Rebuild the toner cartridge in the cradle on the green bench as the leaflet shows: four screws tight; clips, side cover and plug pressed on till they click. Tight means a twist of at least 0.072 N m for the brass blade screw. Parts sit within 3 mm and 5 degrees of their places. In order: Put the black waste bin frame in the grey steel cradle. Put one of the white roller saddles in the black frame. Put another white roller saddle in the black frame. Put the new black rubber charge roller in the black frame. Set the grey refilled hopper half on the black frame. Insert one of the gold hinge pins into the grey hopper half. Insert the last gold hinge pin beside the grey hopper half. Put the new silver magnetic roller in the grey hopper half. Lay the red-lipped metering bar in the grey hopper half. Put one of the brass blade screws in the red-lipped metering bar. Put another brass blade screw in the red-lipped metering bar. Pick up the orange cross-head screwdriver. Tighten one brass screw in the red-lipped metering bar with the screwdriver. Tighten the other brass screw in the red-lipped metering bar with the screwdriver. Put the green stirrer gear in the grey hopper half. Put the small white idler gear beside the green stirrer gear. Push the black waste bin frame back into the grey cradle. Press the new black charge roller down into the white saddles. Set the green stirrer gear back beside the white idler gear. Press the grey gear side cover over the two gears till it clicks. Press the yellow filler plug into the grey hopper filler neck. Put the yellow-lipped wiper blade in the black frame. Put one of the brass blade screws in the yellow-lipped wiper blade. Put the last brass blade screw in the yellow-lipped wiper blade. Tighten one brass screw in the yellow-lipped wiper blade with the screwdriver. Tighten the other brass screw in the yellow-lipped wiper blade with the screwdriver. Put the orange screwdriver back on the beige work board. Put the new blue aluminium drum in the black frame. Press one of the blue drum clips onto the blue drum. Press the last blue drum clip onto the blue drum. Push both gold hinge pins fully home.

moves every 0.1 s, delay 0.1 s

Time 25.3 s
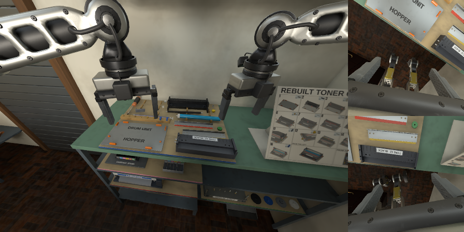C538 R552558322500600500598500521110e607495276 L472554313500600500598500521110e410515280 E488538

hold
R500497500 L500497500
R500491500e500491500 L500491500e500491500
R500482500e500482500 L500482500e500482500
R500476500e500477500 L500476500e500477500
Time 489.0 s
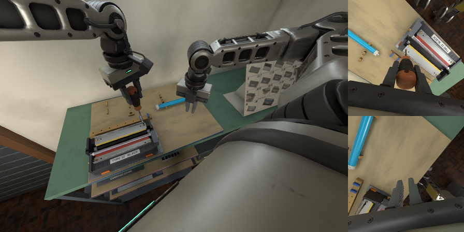C552 R517591328499600500593501463013e589526324 L466572324501600499453500412033e432501262 E462551

L500501500500445500500
L500505500500465500500
L500508500500491500500
L500506500499523500500
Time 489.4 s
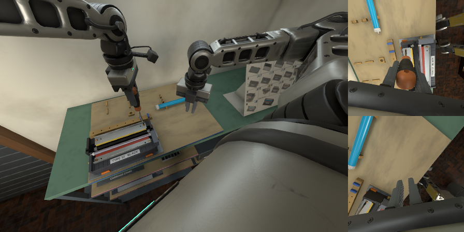C552 R517591328499600500593501462013e589526324 L466573324502600500502500400033e433499262 E462551

L500506500499548500500
L500505499499559500500
L499505499500561499500
L499505499500562499500
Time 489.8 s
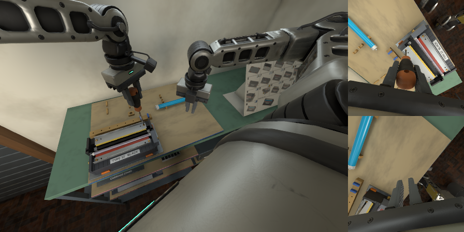C552 R517591328499600500593501462013e589526324 L466573324501600499432500426033e431504263 E462551

L500505499499562500500e496509501
L500505499499562500500e498508502
L500505499499562500500
L499505499499562500500
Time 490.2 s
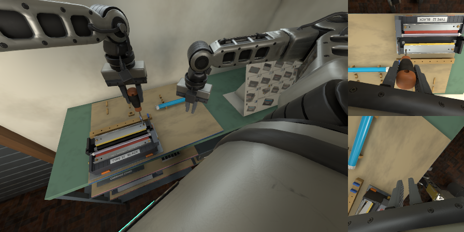C552 R517591328499600500593501462013e589526324 L466573324499600498400499507033e429507264 E462551

L499505499499562499500
L499505500499562499500
L499505500499562500500
L499505500499562500500
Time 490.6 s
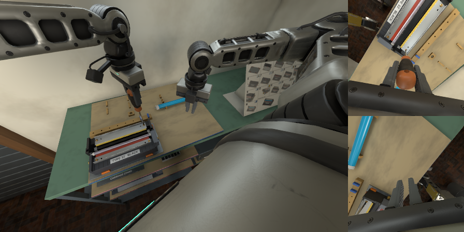C552 R517591328499600500593501462013e589526324 L466573324498600499443499582033e428510264 E462551

L499505500499562500500
L499505500499562500500
L499505500499561500500
L499505500499561500500
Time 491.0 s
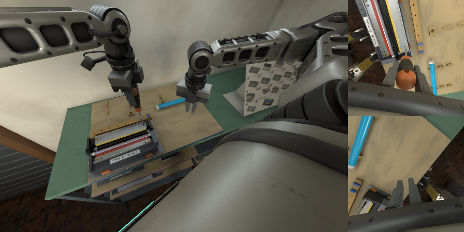C552 R517591328499600500593501463013e589526324 L466573324498600501529500596033e426513264 E462551

L499505500499562500500e497505500
L499505500499562500500
L499505500499562500500
L499505500499562500500
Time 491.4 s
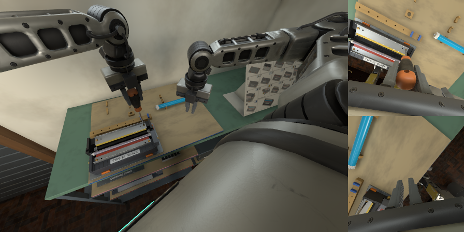C552 R517591328499600500593501462013e589526324 L466573324499600502593500538033e424515264 E462551

L499505500499558500500
L500505500499537501500
hold
L499505500500503500500
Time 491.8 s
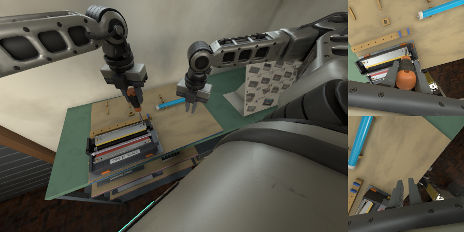C552 R517591328499600500593501462013e589526324 L466574324500600502599500484033e424517264 E462551

hold
hold
L500500500499495501500
L500497500499485501500
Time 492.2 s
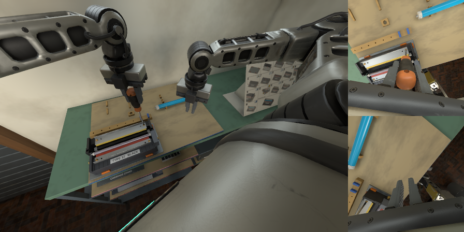C552 R517591328499600500593501463013e589526324 L466573324500600502599500487033e424517264 E462551

L499496499500467501500
L499496499500451500500
L500499499500443500500
L500500500500441500500
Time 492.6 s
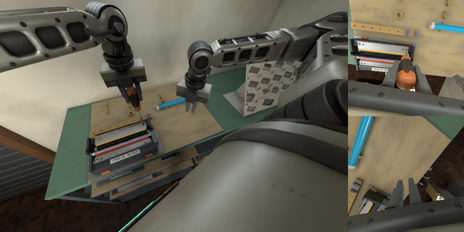C552 R517591328499600500593501463013e589526324 L466572324499600501588501548033e425515264 E462551

L500500500501441500500e504491500
L500499500501441500500
L500499499500441500500
L500500499500441500500
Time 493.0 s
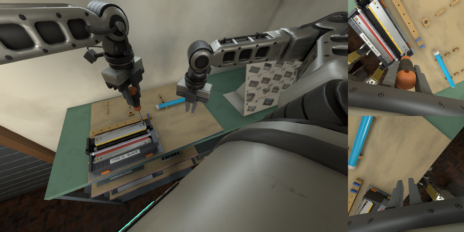C552 R517591328499600500593501463013e589526324 L466572323498600500519500598033e426511264 E462551

L500500500500440500500
L501500500500440500500
L501500500500441501500
L501500500500441501500
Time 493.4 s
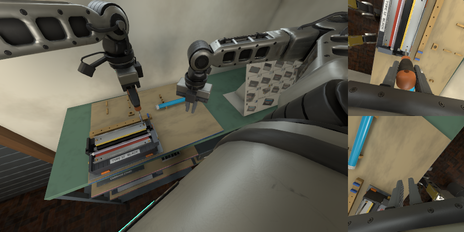C552 R517591328499600500593501463013e589526324 L466572323498600498437500578033e428509264 E462551

L500500500501441500500e504489499
L500499500501441500500
L500499500500441500500
L500500500500441500500
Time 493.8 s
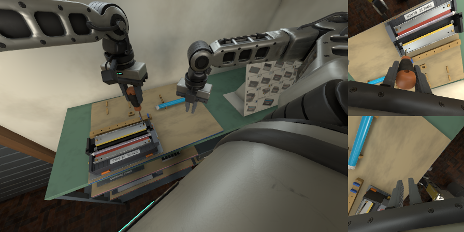C552 R517591328499600500593501462013e589526324 L466572323500600498400500502033e429506263 E462551

L500500501500441500500
L500500500500441500500
L500500500500440501500
L501500500500440501500
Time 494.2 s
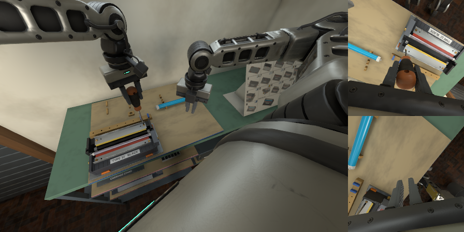C552 R517591328499600500593501463013e589526324 L466572323501600498435500424033e431502263 E462551

L501499501500441500500
L500500500500445500500
L499504500500465500500
L500508500500491500500
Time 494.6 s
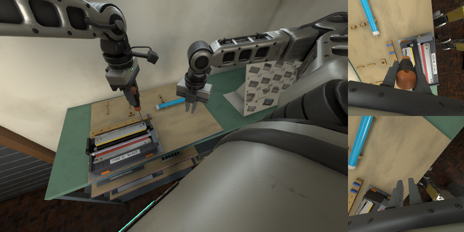C552 R517591328499600500593501463013e589526324 L466573324502600500502500400033e433499262 E462551

L500507500500523500500
L500506499500548500500
L500505499499559500500
L500505500499562500500e496512503
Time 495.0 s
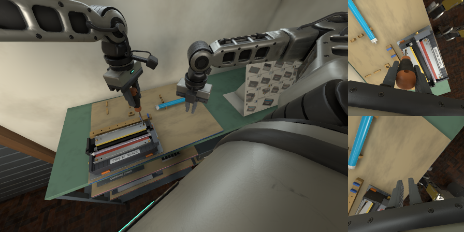C552 R517591328499600500593501463013e589526324 L466573324501600499450500413033e431502263 E462551

L500505499499562500500e496510502
L499505499500562500500e495510502
L499505499499562499500e495511502
L499505500499562499500
